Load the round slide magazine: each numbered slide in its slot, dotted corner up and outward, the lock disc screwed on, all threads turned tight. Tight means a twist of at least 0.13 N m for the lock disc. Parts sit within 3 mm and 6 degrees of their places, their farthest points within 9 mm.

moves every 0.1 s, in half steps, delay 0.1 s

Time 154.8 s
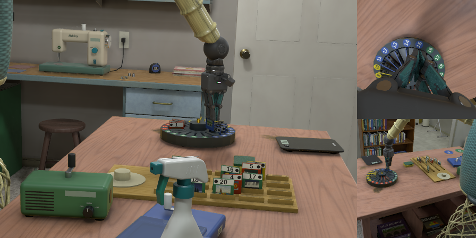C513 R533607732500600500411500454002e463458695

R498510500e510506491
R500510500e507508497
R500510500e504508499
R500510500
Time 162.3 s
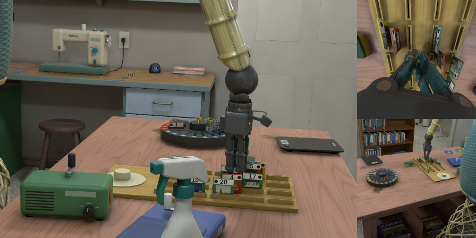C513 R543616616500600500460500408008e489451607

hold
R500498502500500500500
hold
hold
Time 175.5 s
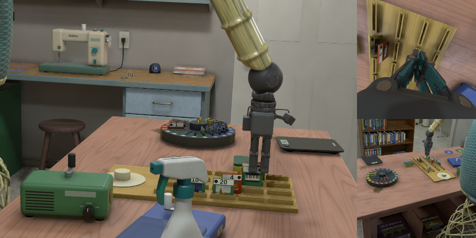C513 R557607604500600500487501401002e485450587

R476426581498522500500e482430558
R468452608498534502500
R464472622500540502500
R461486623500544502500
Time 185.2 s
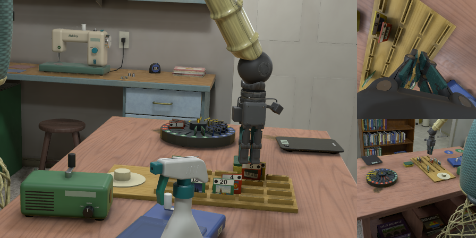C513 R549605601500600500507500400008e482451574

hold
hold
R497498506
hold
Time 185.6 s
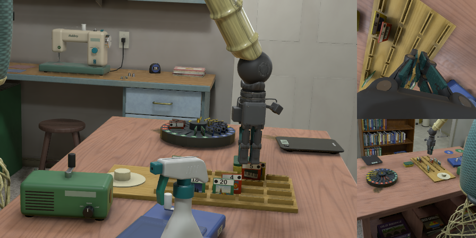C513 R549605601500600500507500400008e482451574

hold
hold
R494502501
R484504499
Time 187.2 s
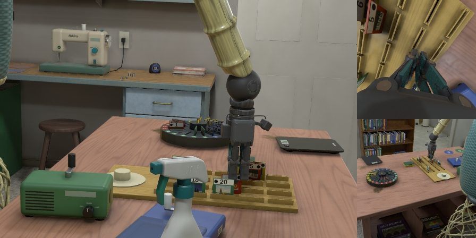C513 R543616601500600500507500400003e484456576

hold
R500498502
R500486502
R498468502
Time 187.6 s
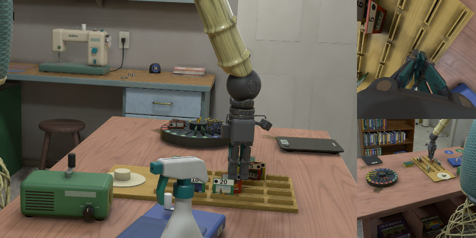C513 R543615601500600500507500400002e484455576

R498438502
R499416508500498500500
R491414543500488502500
R481426580500474502500e484446526
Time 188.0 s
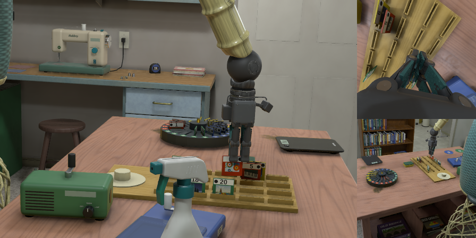C513 R542600605500600501510500401002e479444575

R476452610498462502500e495462544
R473472625500456500500e505478556
R471488625500454500500e512490561
R471492625500452500500
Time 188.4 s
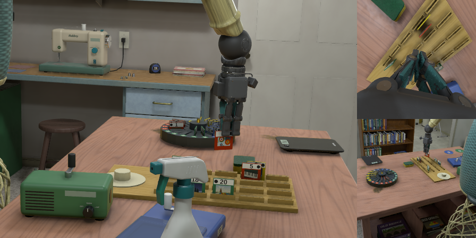C513 R537592630500600499541499409002e480437587

R471496625502452500500
R471498627502452500500
R471500627502452500500e516512563
R471500625500452500500e514516561
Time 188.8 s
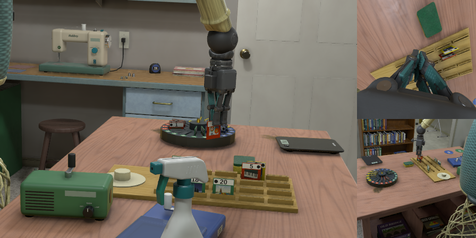C513 R530592658500600499571500430002e483438603

R471498625500452500500
R471498625502452500500
R471498629502452500500e511522567
R471500625502452500500e511526567
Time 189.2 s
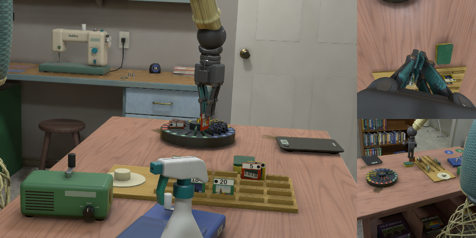C513 R524592685500600499592500461002e485442619

R473500625500452500500e509528570
R471500625500452500500
R471500627502452500500
R471500627502452500500e502534571
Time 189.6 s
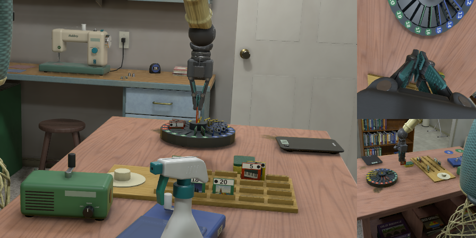C513 R518592713500600499600500497002e487448635

R471500625502452500500e502540573
R471502625502452498500e498540575
R471504625502452498500e495544578
R471506625500454500500e491548582
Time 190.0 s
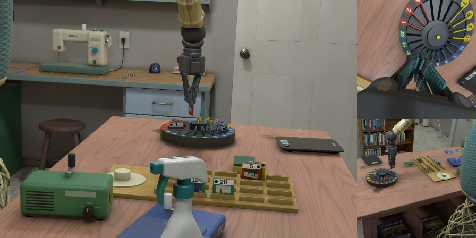C513 R511592741500600500594500533002e486457652

R471512625500454500500e488558583
R473522615502454498500
R479534592502460498500
R485542564502468498500
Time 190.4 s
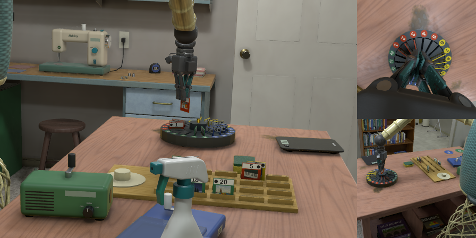C513 R506597765500600499578501563002e483470670

R492540533502478500500
R501530508502488500500
R503516496
R501504496500500498500
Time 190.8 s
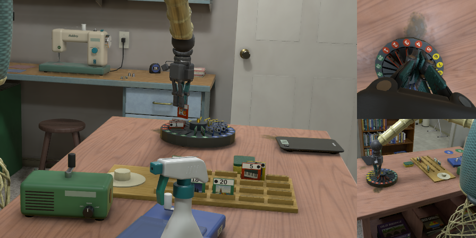C513 R505604770499600500570500571002e483477673

hold
hold
hold
hold
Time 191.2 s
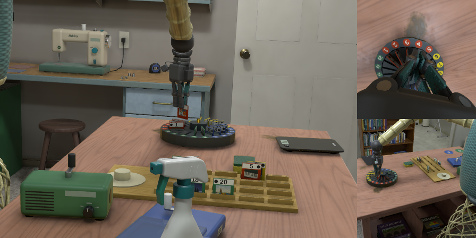C513 R505604770500600500570500571002e483477674

R502498498
R503498496
hold
hold
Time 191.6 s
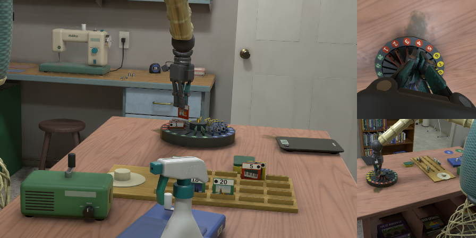C513 R505604769500600500570500571002e483476673

hold
R498502502
R498506502
R498508502
R500510502
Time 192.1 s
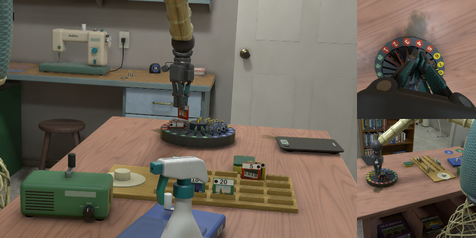C513 R505605769500600500570500571002e483477674

R500510500
R498510500
R498510502
R498510502
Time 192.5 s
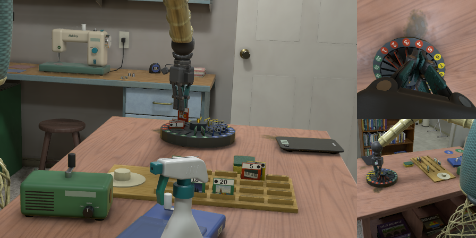C513 R505607770500600500570500571002e483479675

R498510500e505514497
R498512500e505516497
R500512498e502512502
R500510500e499508506
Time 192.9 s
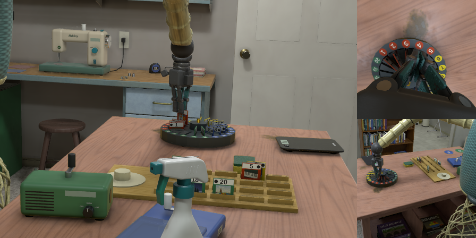C513 R505609770500600500570500571002e483481674

R500510500
R500510500
R500510500
R500510500
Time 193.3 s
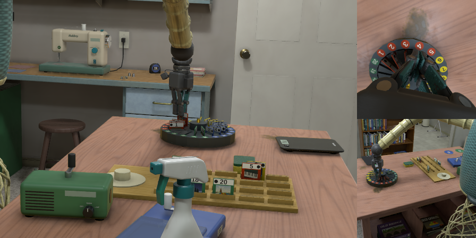C513 R505612770500600500570500571002e483483675

R500510500
R500510500
R500512500
R500510500
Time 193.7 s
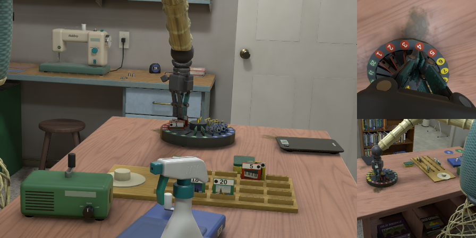C513 R505614770500600500570500571002e483485676

R500510500
R500510500
R498510500
R498510500
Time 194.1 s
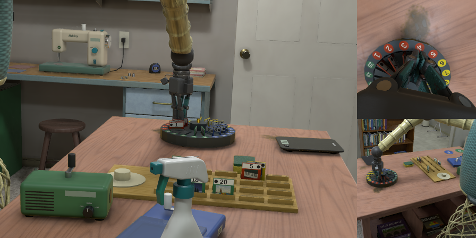C513 R505617770500600500570500571002e483486676

hold
R500504500
hold
hold
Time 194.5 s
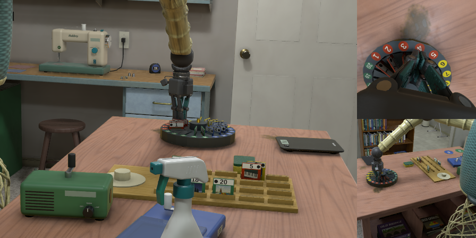C513 R505617770500600500570500571002e483487676

R500500500
hold
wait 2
R500500500500500500510
R500500500500500500503
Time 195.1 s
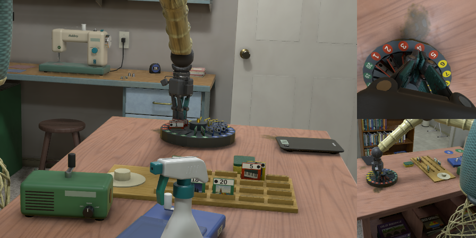C513 R505617770500600500570500571009e483487676

hold
R498490500
R498478498
R499458482500498500500
